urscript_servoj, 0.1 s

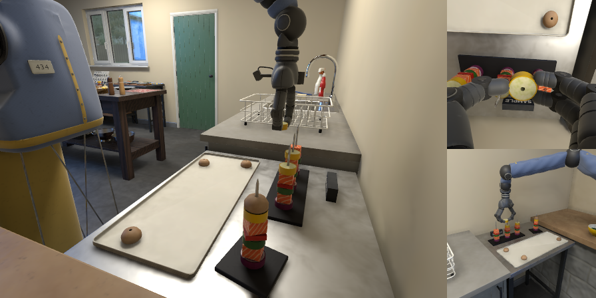R joints 114 9 -121 73 -71 31 70, 911 3 175, -1 1 -100, 13 99 0, 31, tips 0 -28 158, 15 25 160, -15 26 160. Torso joints 657. Camera 917 -664 340, -24 91 -34, 97 25 1
servoj([1.9929, 0.1494, -2.1100, 1.2722, -1.2379, 0.5370, 1.2274])
rq_move(203)
set_thumb([0.000, -0.028, 0.158])
set_index([0.015, 0.025, 0.160])
set_middle([-0.015, 0.026, 0.160])
set_torso([0.657])

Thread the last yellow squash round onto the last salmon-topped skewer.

servoj([1.9758, 0.0539, -2.1333, 1.1088, -1.2601, 0.5922, 1.1630])
rq_move(228)
set_thumb([0.000, -0.025, 0.157])
set_index([0.015, 0.024, 0.159])
set_middle([-0.015, 0.024, 0.159])
